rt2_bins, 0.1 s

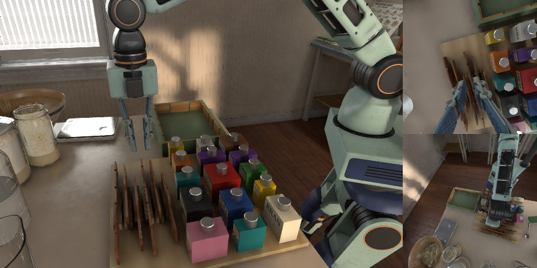R 563 260 147, 0 -1 -100, -86 -50 0, 19. Base. Camera 291 762 480, 21 -85 -49, -97 -25 2

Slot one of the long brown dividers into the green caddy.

0 128 128 122 128 128 128 219 128 128 128
